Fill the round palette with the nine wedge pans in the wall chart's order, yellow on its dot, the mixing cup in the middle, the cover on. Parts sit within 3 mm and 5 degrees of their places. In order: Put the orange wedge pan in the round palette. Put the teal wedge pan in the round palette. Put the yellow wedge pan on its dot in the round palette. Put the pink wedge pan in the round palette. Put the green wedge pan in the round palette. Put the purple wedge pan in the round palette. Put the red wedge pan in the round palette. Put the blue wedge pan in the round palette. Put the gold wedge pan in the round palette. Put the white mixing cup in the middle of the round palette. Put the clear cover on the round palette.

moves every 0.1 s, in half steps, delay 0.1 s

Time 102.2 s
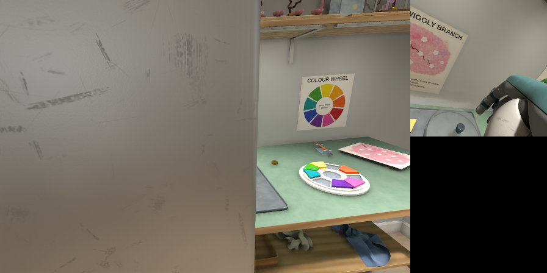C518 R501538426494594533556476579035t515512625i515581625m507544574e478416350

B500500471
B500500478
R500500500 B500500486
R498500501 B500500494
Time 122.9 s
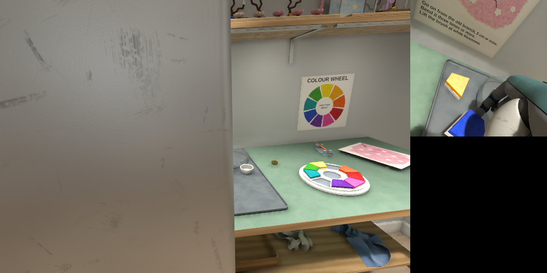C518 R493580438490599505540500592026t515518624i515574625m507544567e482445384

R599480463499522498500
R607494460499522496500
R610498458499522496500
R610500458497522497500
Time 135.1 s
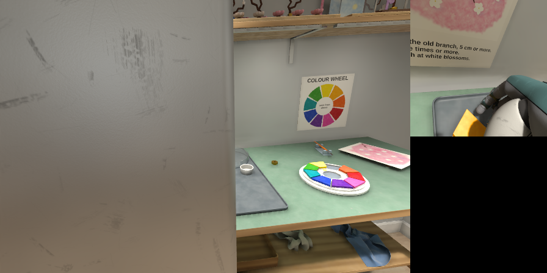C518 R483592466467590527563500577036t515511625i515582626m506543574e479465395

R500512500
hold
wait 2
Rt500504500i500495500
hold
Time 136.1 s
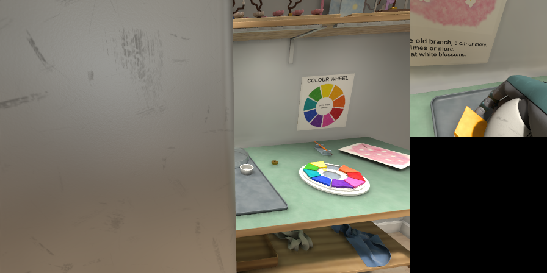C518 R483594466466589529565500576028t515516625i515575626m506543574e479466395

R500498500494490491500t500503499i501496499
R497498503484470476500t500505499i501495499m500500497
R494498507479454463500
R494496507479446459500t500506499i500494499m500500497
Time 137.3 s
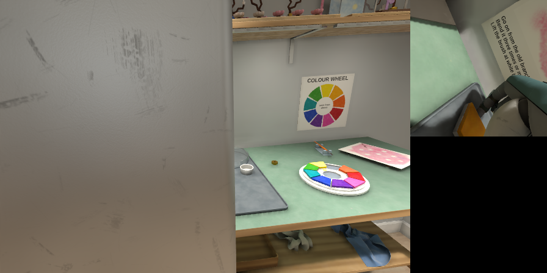C518 R482594467541589520456500590026t515517624i515573625m507544566e473464395

R495504493517468467500
hold
R500500500501496497500
R500500500500500500500
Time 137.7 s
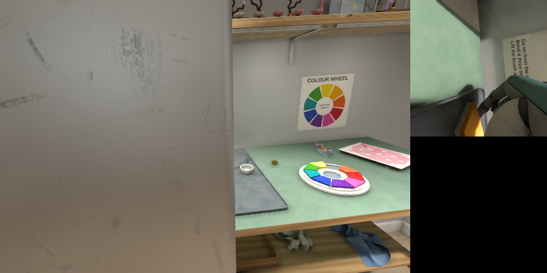C518 R481594466547583530447500585026t515517624i515573625m507544566e472466396

hold
hold
R502478499
R506452498
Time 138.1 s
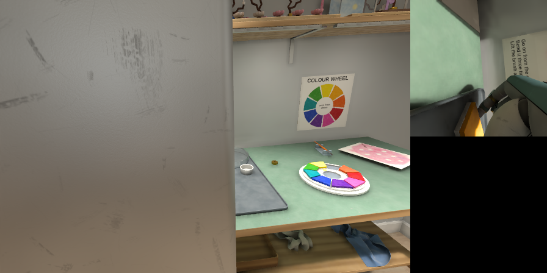C518 R481590466547583530447500585026t515517624i515573625m507544566e472464395

R527432491500506500500
R554428485498512501500
R584448477498518501500
R602474470499522503500
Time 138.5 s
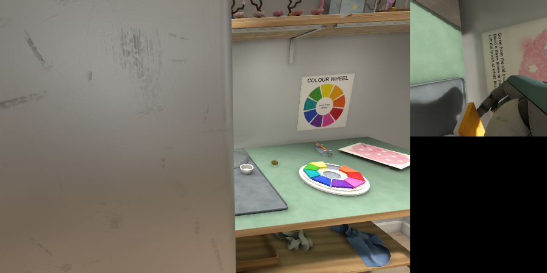C518 R495578462549584524456500590026t515517624i515573625m507544566e477452389

R610490469499524503500
R612498468498524501500
R612498468498524501500
R613498466499524503500
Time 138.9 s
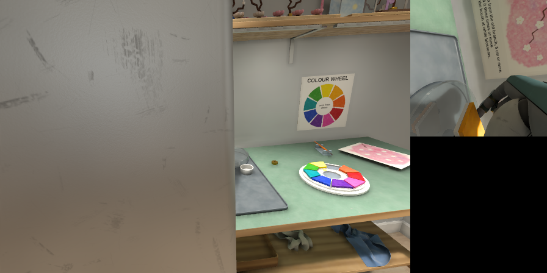C518 R519577455551585514473500596026t515517624i515573625m507544566e489450386

R613500466501524502500
R613500466501524502500
R613500466499524503500
R613498466499524503500
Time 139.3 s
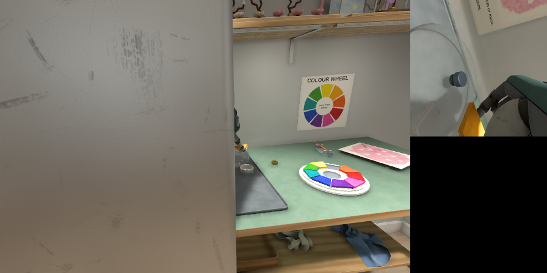C518 R540577448551586506489500599026t515517624i515573625m507544566e501452381

R613498466499522503500
R613500466501522502500
R615500465501522502500
R615498465501522502500
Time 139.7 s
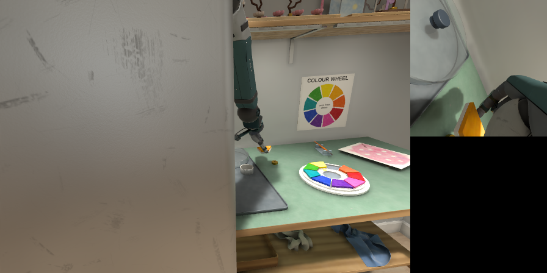C518 R567577439549587496509500600026t515517624i515573625m507544566e512455376

R613498464501522502500
R613498464501520502500
R613498464501520502500
R613498466501520502500
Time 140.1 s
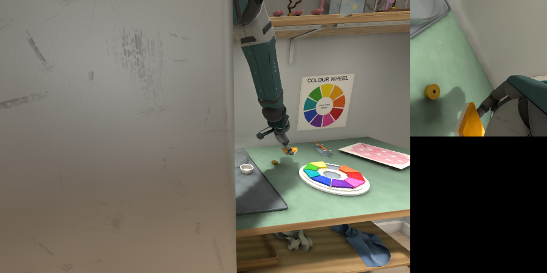C518 R588577432546588489523500597026t515517624i515573625m507544566e522460371

R615500465501518502500
R613504464501518502500
R607514466500516500500
R595528469500514500500
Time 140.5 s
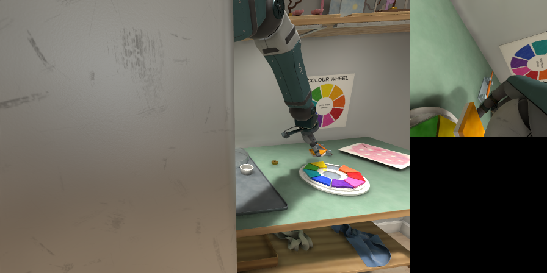C518 R613579424543589483536501593026t515517624i515573625m507544566e531471365

R563538479502510499500
R530540490
R509524496
R502508499
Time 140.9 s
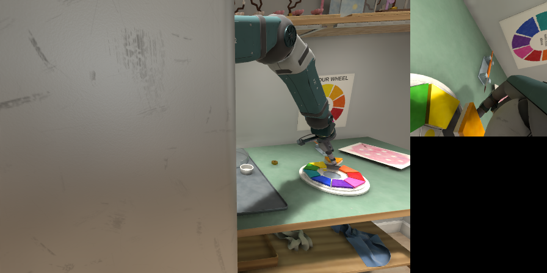C518 R622586421542589481540500592026t515517624i515573625m507544566e535482364

hold
R498500501500500500500
R498502501
R500510500
R500520500499498498500
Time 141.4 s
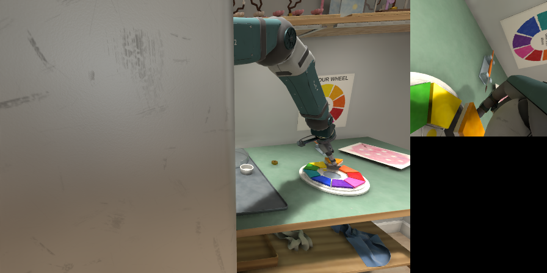C518 R622587421542589482540500592026t515517624i515573625m507544566e535483364

R500522500
R500518500
R500510500
hold
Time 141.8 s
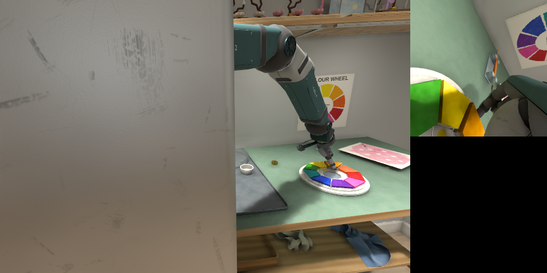C518 R622591421543588482539500592026t515517624i515573625m507544566e535487364

hold
Rt500503500i500497500
Rt501500500i500499500
Rt500498500i500502500
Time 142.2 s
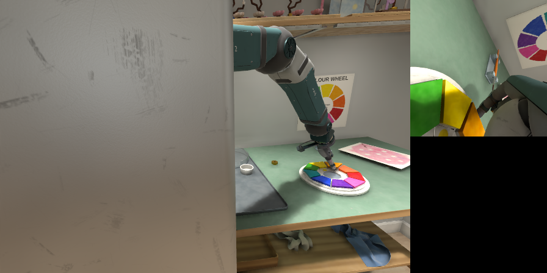C518 R622591421543588482539500592027t515517624i515574625m507544566e535486364

Rt500495500i500504500
Rt500489500i500512500m500500502
Rt500487500m500500505
Rt500492500m500500506
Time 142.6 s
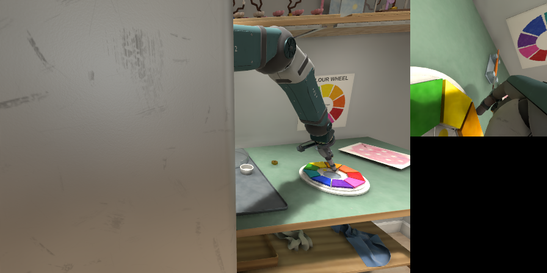C518 R622591421543588482539500592044t515505624i515585625m507543570e535487364

Rt500499500m500500505
hold
Rt500502500m500500502
R498488501501502502500
R497466499
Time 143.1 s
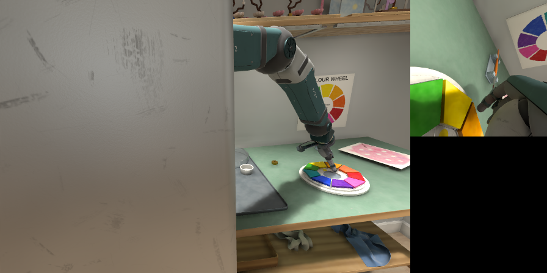C518 R622591421543589482539500592044t515506624i515586625m507543574e535486364

R480444499504506505500
R449434501512512513500
R420442504519518516500
R398468504529524514500
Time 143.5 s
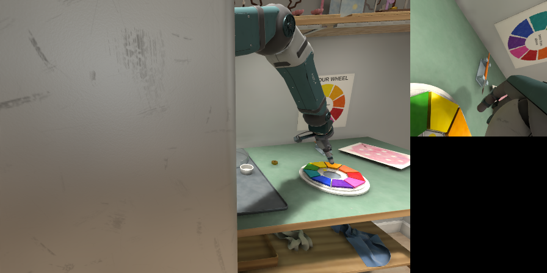C518 R614579422536592485546496589043t515506624i515586625m507543574e531468364

R391490503539526510500
R390498501546524507500
R386500500546522507500
R382502502539516512500
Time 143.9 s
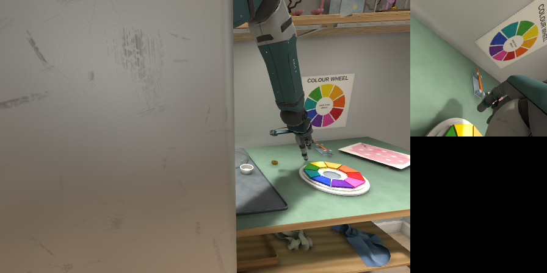C518 R590576423529595508562475575043t515506624i515587625m507543574e524457366

R383502504529514523500
R386502507517512536500
R390502510507514545500
R392502509502516549500
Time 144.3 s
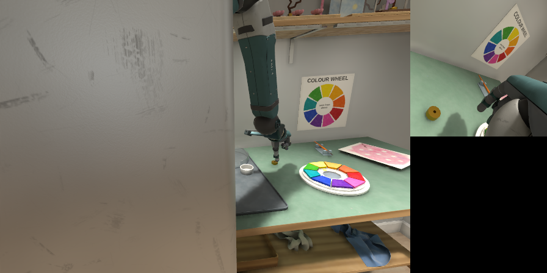C518 R562577425508597524576479561043t515506624i515587625m507543574e516450369

R392508509501518545500
R393518508504516537500
R414530506508512525500
R448538506507506512500
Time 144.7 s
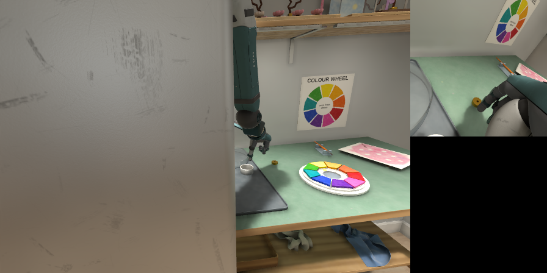C518 R541579426486595527586498552043t515506624i515587625m507543574e509447373

R474532504505504507500
hold
R496502501
hold
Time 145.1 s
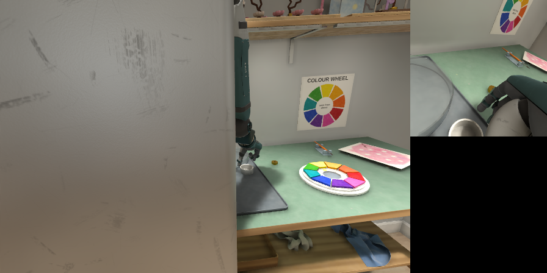C518 R536584427483594530587500549043t515506624i515587625m507543574e509451376

hold
R501516502
R499530503
R498534501
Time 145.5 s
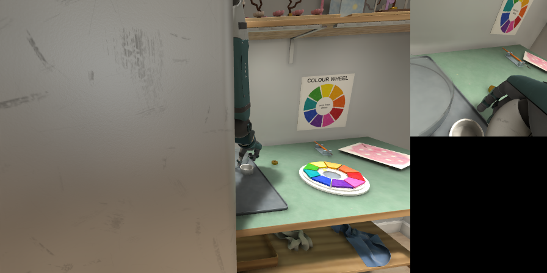C518 R536588427483594530587500550043t515506624i515587625m507543574e510454377

R500532500
R502520499
hold
hold
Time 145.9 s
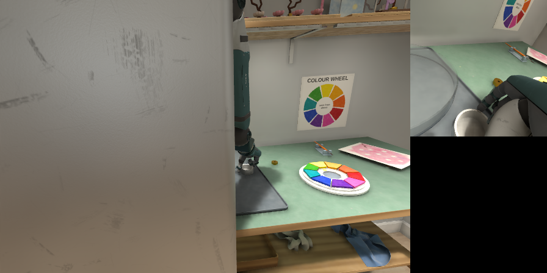C518 R536592427483594530587500550043t515506624i515587625m507543574e511458379

hold
Rt500505500i500495500
hold
Rt500505500i500495500
Rt500504500i500495500
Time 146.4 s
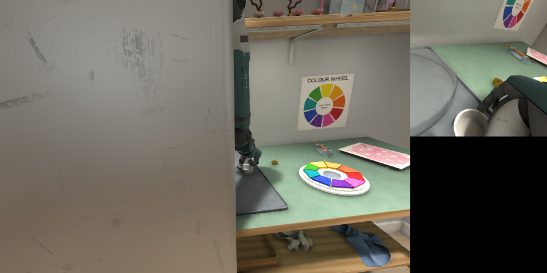C518 R536592427483594530587500549037t515510624i515582625m507543574e511458379

Rt500504500i500495500
Rt500504500i501500500
Rt501503500i501497500
Rt501506500i501493500m500500497
Ri500492499
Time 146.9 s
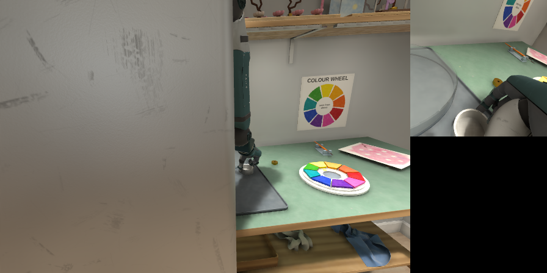C518 R536592427483594530587500549033t515513624i515579626m507543573e511458379

Rt500507500i500492499m500500497
Rm500500497
R500488500m500500497
R500466500m500500497
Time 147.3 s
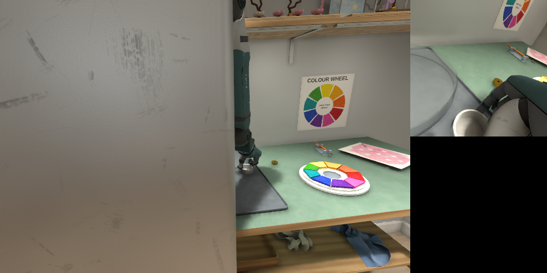C518 R536592427483594530587500549033t515513625i515578625m507543570e511457378

R516448496500502500500
R542438487500508500500m500500497
R568446481500514500500
R587468476500518500500
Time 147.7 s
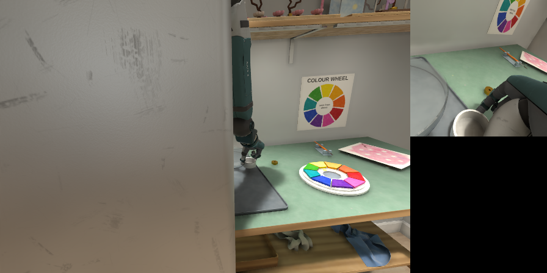C518 R543580425484594531589500546033t515513625i515578625m507544566e511447371

R599486473500518500500m500501499
R602496470500518500500
R604498469500518500500
R604500469500518500500
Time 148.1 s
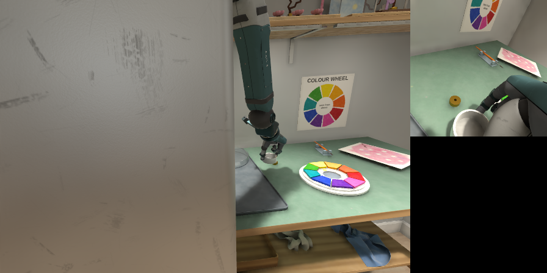C518 R564578420488594532595500533033t515513625i515578625m507544565e519449365

R604500469500516500500
R603500467499516498500
R603498467499516498500
R603500467500516500500
